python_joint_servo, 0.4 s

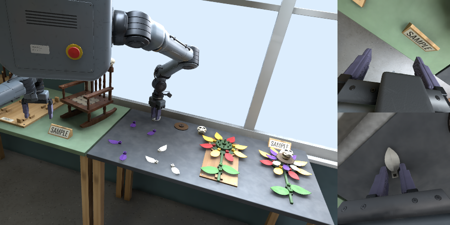R joints 54 54 -87 74 -58 -12 -23, 451 -425 26, 0 0 -100, -79 -62 0, 27. L joints -25 16 -24 132 14 -104 15, 250 170 123, 0 0 -100, 0 -100 0, 94. Torso joints 509. Base. Camera -874 -181 739, 87 -21 -45, -17 -98 13
right.servo_j([0.948, 0.950, -1.523, 1.284, -1.017, -0.202, -0.395])
right.gripper.move(0.027)
left.servo_j([-0.428, 0.278, -0.425, 2.302, 0.244, -1.806, 0.263])
left.gripper.move(0.094)
torso.move(0.509)
base.move(0.000, 0.000, 0.000)

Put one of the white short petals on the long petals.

right.servo_j([0.935, 0.935, -1.527, 1.260, -0.999, -0.199, -0.406])
